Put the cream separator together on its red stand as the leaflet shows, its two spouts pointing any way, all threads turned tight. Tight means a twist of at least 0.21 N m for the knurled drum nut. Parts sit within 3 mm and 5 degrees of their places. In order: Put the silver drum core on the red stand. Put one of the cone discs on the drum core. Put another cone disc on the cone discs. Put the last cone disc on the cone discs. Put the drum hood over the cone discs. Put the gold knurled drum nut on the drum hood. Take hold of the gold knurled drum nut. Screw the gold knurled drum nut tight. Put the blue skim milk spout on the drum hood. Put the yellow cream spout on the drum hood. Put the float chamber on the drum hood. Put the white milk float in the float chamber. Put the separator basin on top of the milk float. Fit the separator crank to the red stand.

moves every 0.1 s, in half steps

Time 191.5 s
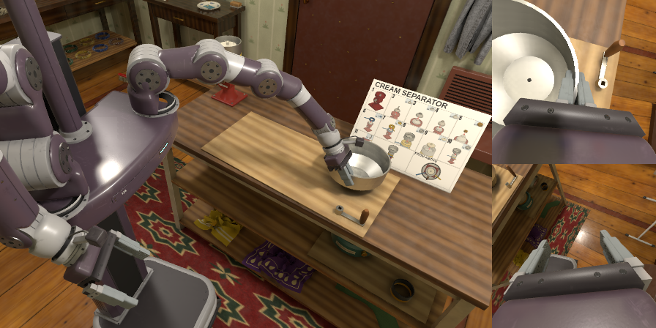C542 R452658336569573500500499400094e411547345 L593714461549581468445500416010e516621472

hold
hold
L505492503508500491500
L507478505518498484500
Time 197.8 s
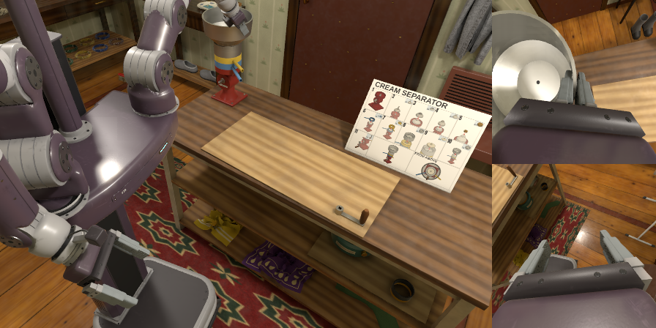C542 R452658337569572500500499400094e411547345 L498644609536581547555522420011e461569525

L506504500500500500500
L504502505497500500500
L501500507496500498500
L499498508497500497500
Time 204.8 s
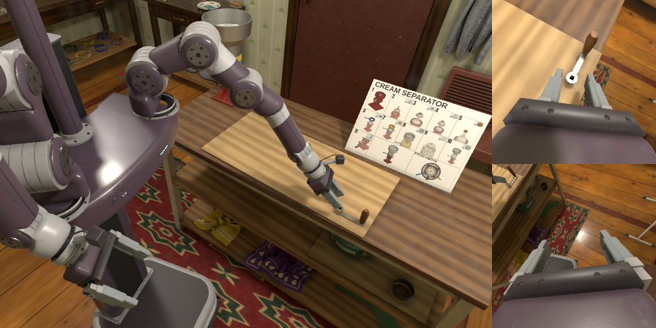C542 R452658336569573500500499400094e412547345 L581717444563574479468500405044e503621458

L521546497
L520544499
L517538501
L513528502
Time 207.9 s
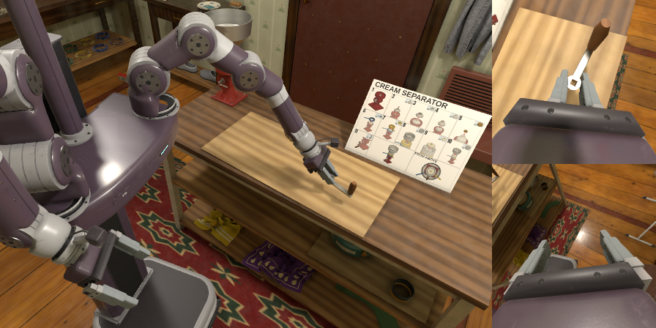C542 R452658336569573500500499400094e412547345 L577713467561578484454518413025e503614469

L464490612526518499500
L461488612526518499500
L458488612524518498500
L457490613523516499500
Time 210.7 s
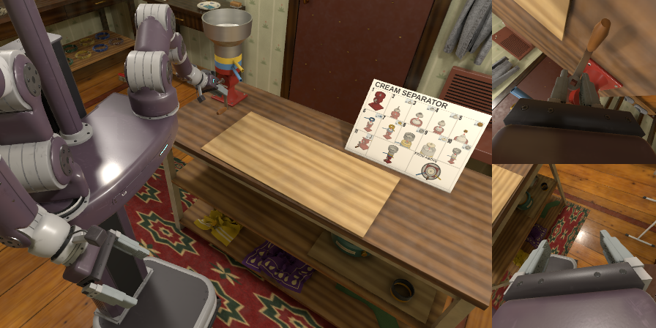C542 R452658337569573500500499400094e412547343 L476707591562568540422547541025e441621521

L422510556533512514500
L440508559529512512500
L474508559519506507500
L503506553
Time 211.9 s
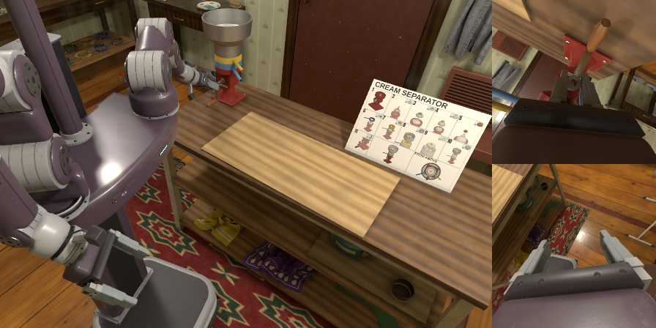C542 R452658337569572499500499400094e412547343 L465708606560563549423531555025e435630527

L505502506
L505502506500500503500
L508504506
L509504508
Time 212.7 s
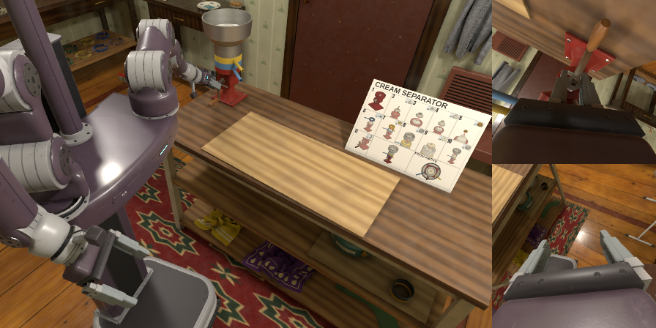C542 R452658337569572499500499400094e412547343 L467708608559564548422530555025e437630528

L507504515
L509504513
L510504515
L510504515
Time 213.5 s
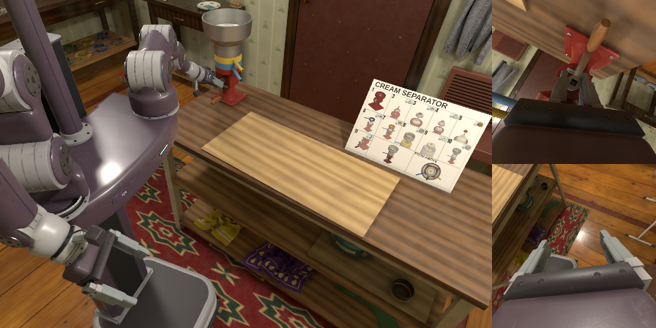C542 R452658337569572499500499400094e412547343 L469708612559564549422530555025e438632530

L510504515
L510504515
L510504515
L509504513502500499500
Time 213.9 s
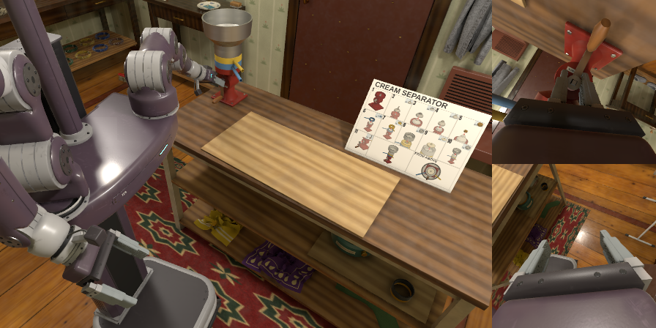C542 R452658337569572499500499400094e412547343 L470708614559564549422530555025e439634530

hold
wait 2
L504506507500500500500
hold
hold
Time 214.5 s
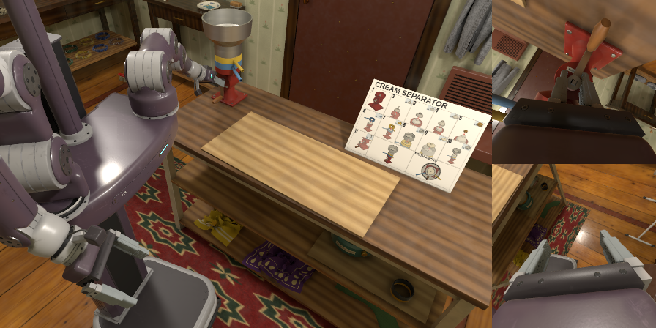C542 R452658337569572499500499400094e412547343 L470708614559564549422530555025e439634530

L504506507
L502506506
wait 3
L502504506
hold
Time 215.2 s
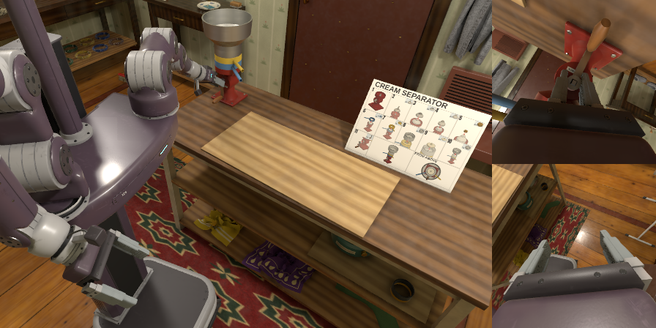C542 R452658337569572499500499400094e412547343 L470708614559564549422530555025e439634530

hold
hold
L501506507500500500519
hold
hold
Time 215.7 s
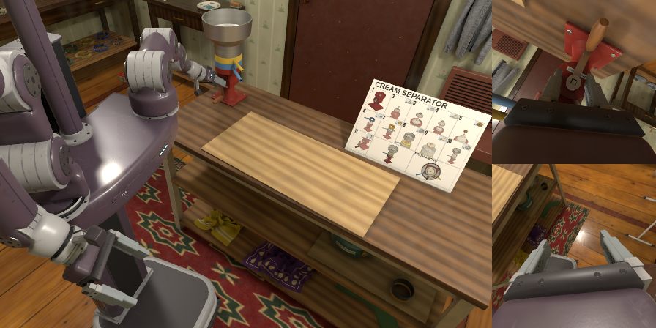C542 R452658336569572499500499400094e412547343 L470708614559564549422530555044e439634530

hold
L502506506
L495506494
L486504480
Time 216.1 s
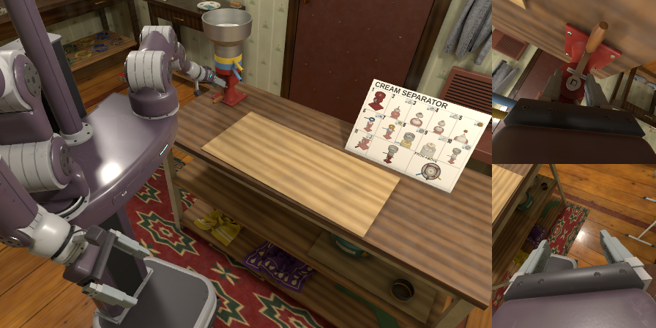C542 R452658337569572499500499400094e412547343 L469708612559564549422530554044e438633530

L474502467500502500500
L466498460
L458492454
L453484448
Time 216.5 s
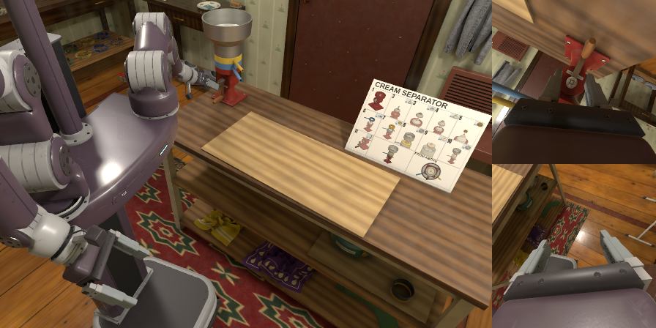C542 R452658337569572499500499400094e412547343 L462706602559564549422530555044e434626525

L447476448
L449470449
L459474461
L474484475
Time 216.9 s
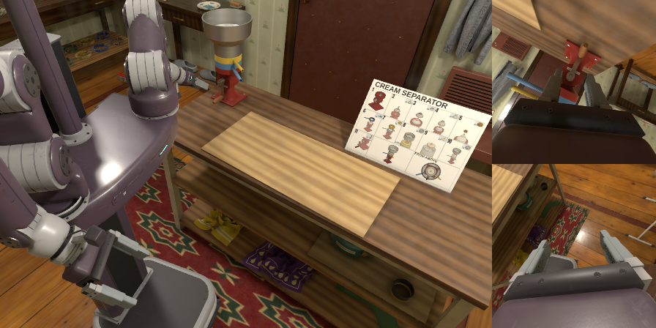C542 R452658336569572499500499400094e412547343 L452699592559564549422530555044e429615519

L488496489
L495500497
hold
hold
hold
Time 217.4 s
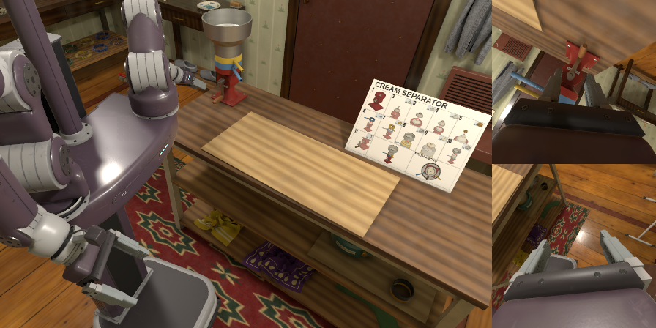C542 R452658337569572499500499400094e412547343 L451698590560564549423531555044e427613518

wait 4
L503506503
hold
hold
hold
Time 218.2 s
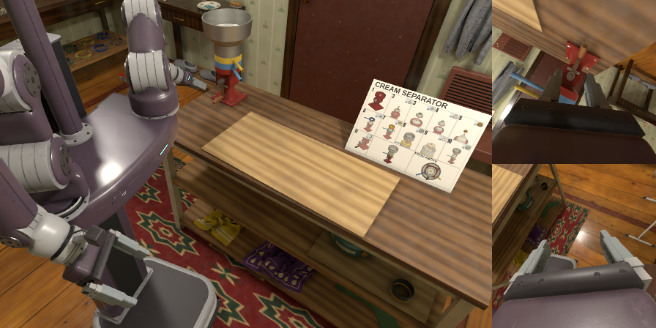C542 R452658337569572499500499400094e412547343 L451699590560564548423531555044e427614518

hold
hold
hold
hold
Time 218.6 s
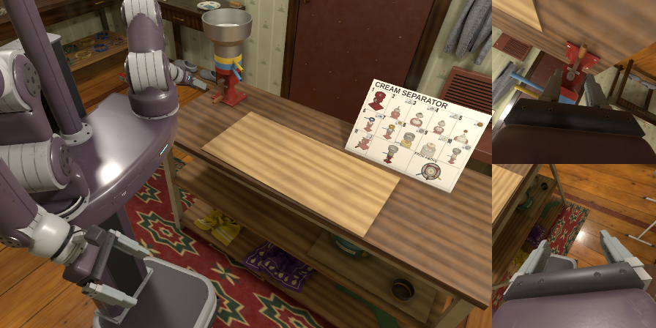C542 R452658337569572499500499400094e412547343 L451699590560564548423531555044e427614518

hold
hold
hold
hold
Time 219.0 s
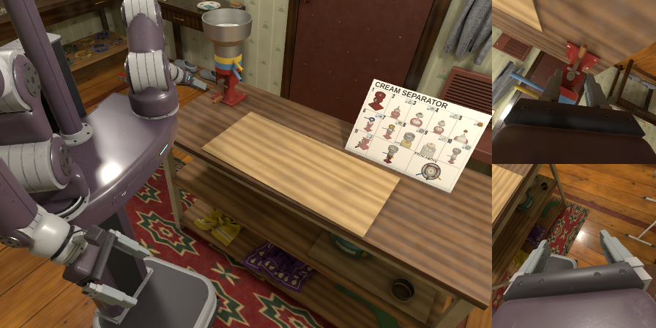C542 R452658337569572499500499400094e412547343 L451699590560564548423531555044e427614518

done
